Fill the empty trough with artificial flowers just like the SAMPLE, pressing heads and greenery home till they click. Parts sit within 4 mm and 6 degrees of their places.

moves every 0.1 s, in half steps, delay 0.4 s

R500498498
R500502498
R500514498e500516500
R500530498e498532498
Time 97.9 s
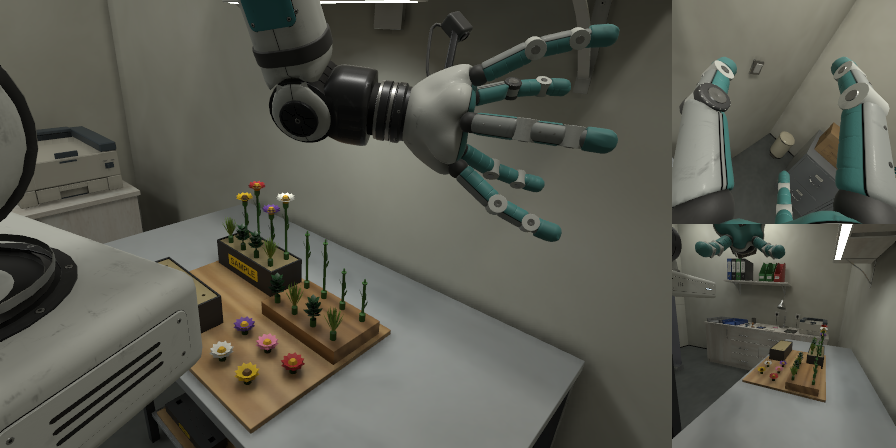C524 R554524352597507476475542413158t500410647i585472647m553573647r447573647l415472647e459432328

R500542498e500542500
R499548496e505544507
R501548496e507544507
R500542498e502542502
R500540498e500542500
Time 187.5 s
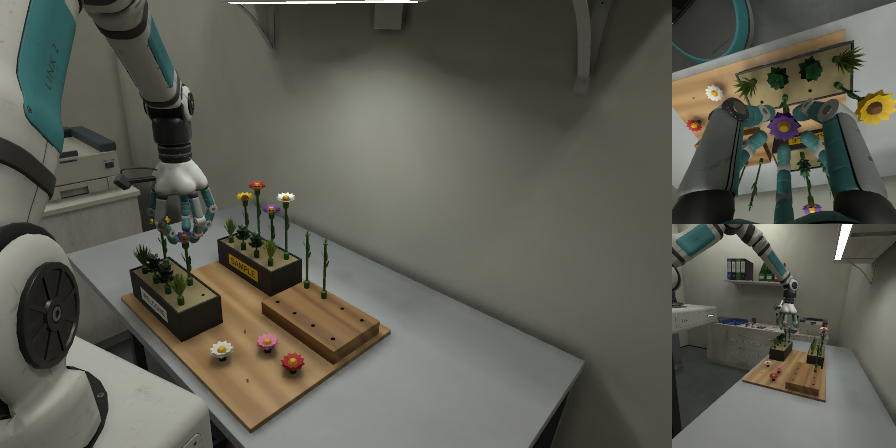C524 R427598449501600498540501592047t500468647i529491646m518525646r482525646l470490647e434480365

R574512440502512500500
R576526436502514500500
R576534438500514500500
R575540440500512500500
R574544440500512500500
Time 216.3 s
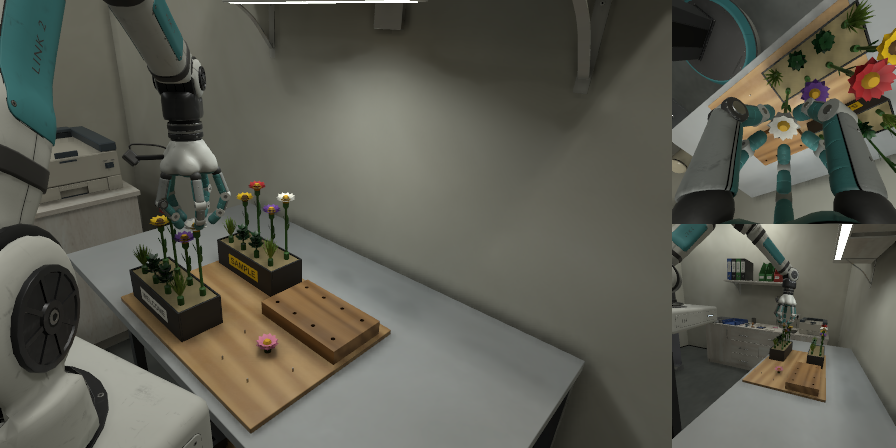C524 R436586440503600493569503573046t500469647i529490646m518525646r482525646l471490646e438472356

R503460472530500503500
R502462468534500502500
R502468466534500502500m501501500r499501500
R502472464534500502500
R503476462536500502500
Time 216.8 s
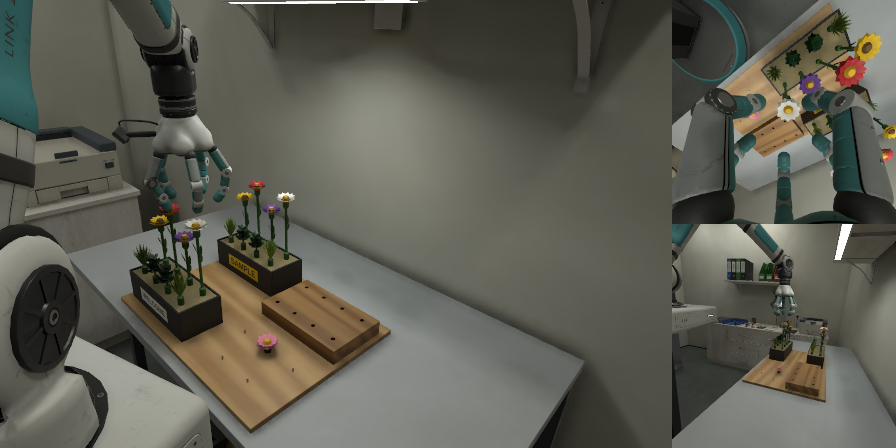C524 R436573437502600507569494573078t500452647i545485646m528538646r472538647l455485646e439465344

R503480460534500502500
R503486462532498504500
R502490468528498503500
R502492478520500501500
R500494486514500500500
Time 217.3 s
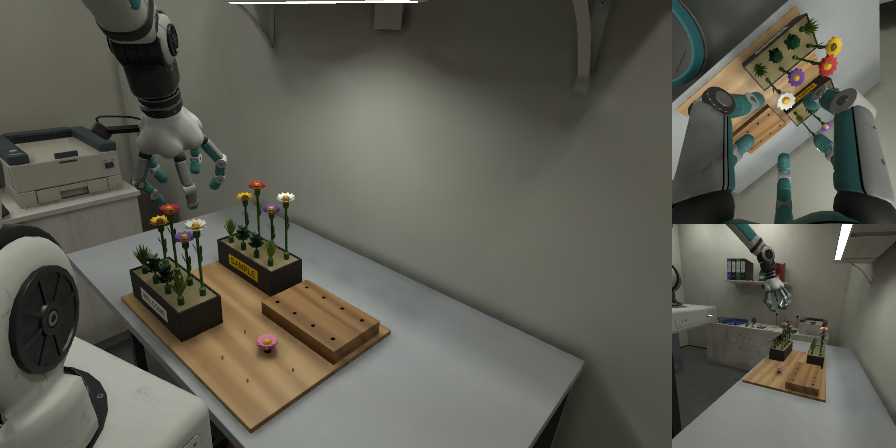C524 R436566429500593536569474567081t500451647i546485646m529539646r471539646l454485646e440457318

hold
hold
hold
hold
hold
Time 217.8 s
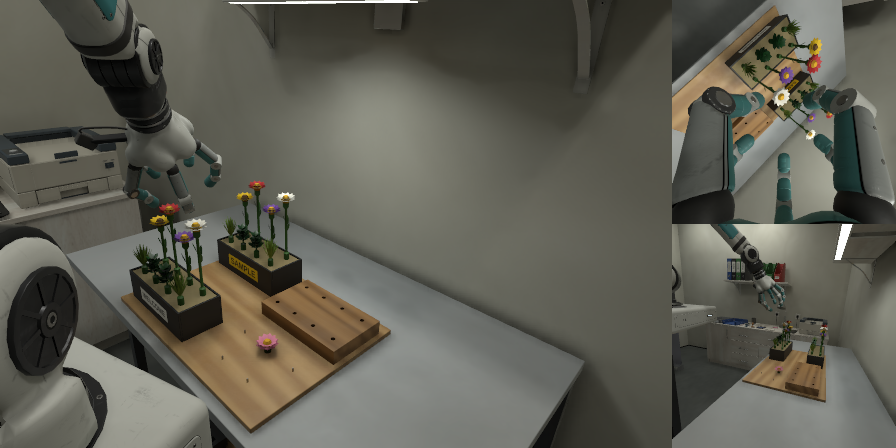C524 R436563423498582557569459560082t500451647i546485646m529539646r471539646l454485646e440457302

R504500499
hold
hold
hold
hold
hold
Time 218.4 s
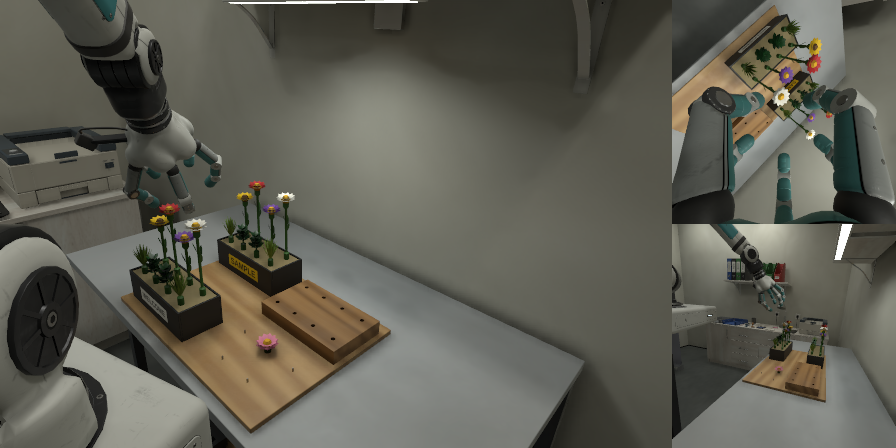C524 R436563423498582557569460560082t500451647i546485646m529539646r471539646l454485646e440457301

hold
hold
hold
hold
hold
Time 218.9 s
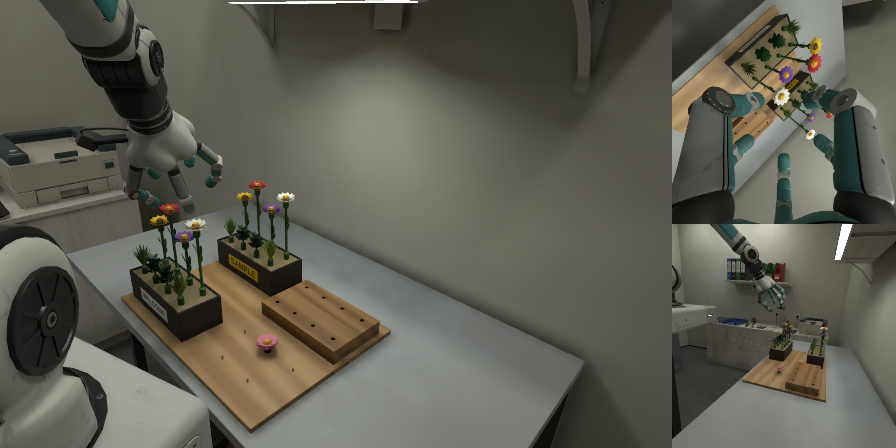C524 R436563423498582557569460560082t500451647i546485646m529539646r471539646l454485646e440457301

hold
hold
hold
hold
hold
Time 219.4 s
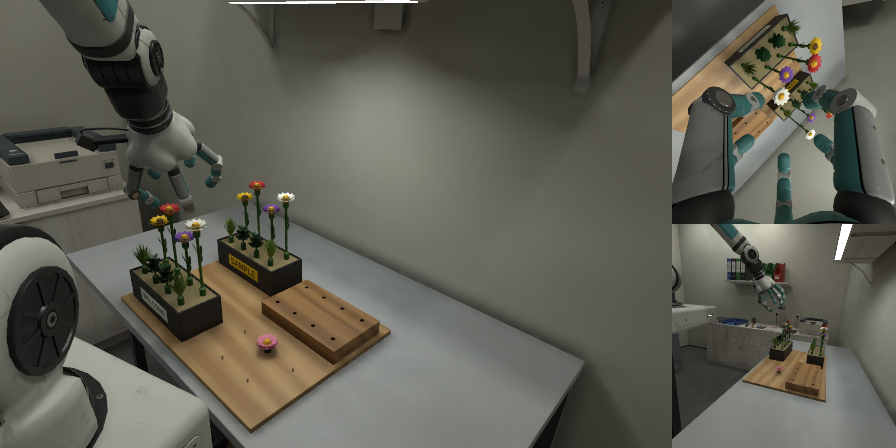C524 R436563423498582557569460560082t500451647i546485646m529539646r471539646l454485646e440457301

done
